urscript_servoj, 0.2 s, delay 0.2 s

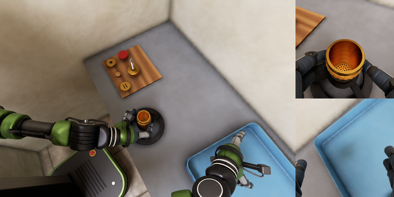R joints 24 8 90 44 -48 84, 655 -432 972, 57 -36 -74, -69 -69 -21, 126, tips 0 -75 146, 12 74 147, -12 74 147. L joints -49 1 87 -21 -29 141, 515 -111 909, 76 13 -63, 16 -99 -1, 48, tips 0 32 144, 12 -33 146, -12 -33 146. Torso joints 734. Base. Camera 428 -285 1522, 24 34 -91, 75 -66 -5
servoj([0.4251, 0.1420, 1.5761, 0.7720, -0.8419, 1.4745]) # right
rq_move(0) # right
set_thumb([0.000, -0.075, 0.146]) # right
set_index([0.012, 0.074, 0.147]) # right
set_middle([-0.012, 0.074, 0.147]) # right
servoj([-0.8581, 0.0140, 1.5180, -0.3656, -0.5045, 2.4693]) # left
rq_move(158) # left
set_thumb([0.000, 0.032, 0.144]) # left
set_index([0.012, -0.033, 0.146]) # left
set_middle([-0.012, -0.033, 0.146]) # left
set_torso([0.734])
set_base([0.000, 0.000, 0.0000])

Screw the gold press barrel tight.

servoj([0.4241, 0.1429, 1.5748, 0.7706, -0.8412, 1.4755]) # right
servoj([-0.6545, -0.0556, 1.5888, 0.6596, -0.6127, 1.2764]) # left
rq_move(188) # left
set_thumb([0.000, 0.015, 0.140]) # left
set_index([0.012, -0.019, 0.143]) # left
set_middle([-0.012, -0.018, 0.143]) # left
